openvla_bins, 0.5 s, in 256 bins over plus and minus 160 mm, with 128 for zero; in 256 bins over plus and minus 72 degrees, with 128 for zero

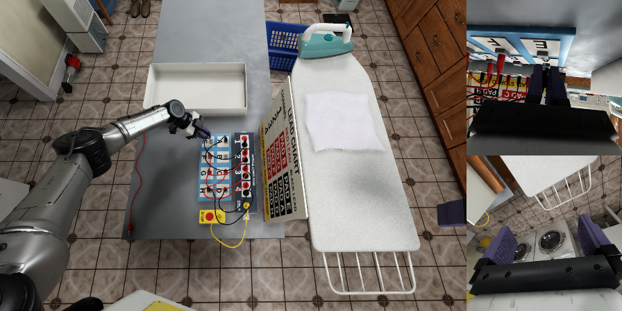R 417 117 355, 0 36 93, 96 28 -11, 94. L -117 -87 879, 62 42 66, 25 -90 35, 10. Head 17 69. Camera 850, 0 -36 -93

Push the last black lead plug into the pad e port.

128 128 128 128 128 128 255 131 131 128 128 128 128 0 128 128
